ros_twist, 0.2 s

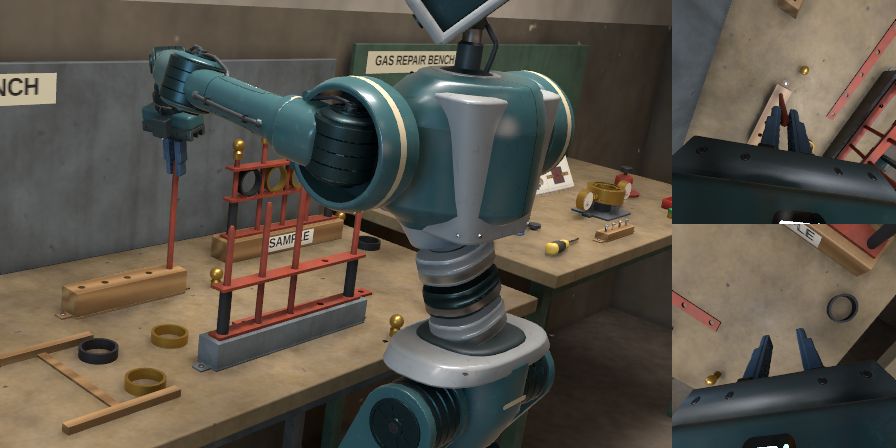R 511 -477 153, 18 18 -97, 70 -71 0, 34. L 627 39 256, 5 -20 -98, -96 -27 0, 11. Base. Camera -728 1134 700, 62 -73 -29, -73 -67 12

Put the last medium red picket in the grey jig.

right_twist: {linear: {x: 0.000, y: 0.000, z: 0.000}, angular: {x: 0.00, y: 0.00, z: 0.00}}
right_gripper: {position: 0.034}
left_twist: {linear: {x: 0.000, y: -0.001, z: 0.109}, angular: {x: 0.00, y: 0.00, z: 0.00}}
left_gripper: {position: 0.000}
cmd_vel: {linear: {x: 0.000, y: 0.000}, angular: {z: 0.00}}
